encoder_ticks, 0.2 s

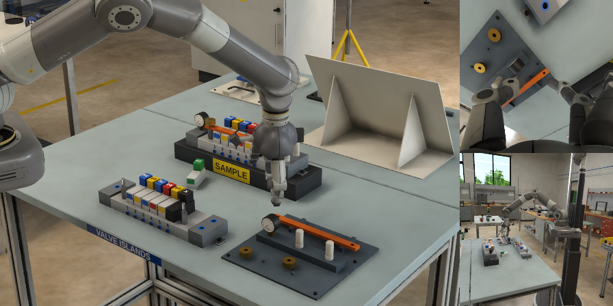R joints 43 54 37 86 -49 60 -83, 653 -185 118, 1 6 -100, 35 94 6, 44, tips 0 -34 176, 30 125 157, 0 32 178, -30 123 159. Torso joints 880. Base. Camera -142 -1549 938, 41 81 -42, 89 -46 -2
2539,2659,2463,3032,1490,2731,1104,44,0,-34,176,30,125,157,0,32,178,-30,123,159,880,0,0,2048

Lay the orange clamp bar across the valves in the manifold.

2514,2685,2421,2954,1525,2737,1266,44,0,-36,176,30,124,157,0,33,178,-30,125,157,880,0,0,2048
